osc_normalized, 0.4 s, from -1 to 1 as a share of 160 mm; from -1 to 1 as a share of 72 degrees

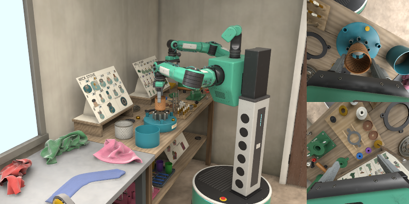R 573 80 1043, 0 0 -100, 0 100 0, 110. L 240 503 973, 0 0 -100, -64 77 0, 68. Base. Camera -1226 1819 1570, 72 -62 -30, -65 -76 0

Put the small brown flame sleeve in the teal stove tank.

[0.000, 0.000, 0.000, 0.000, 0.000, 0.000, -1.00, -0.004, 0.000, -0.121, 0.000, 0.000, 0.000, -0.05, 0.000, 0.000, 0.000]
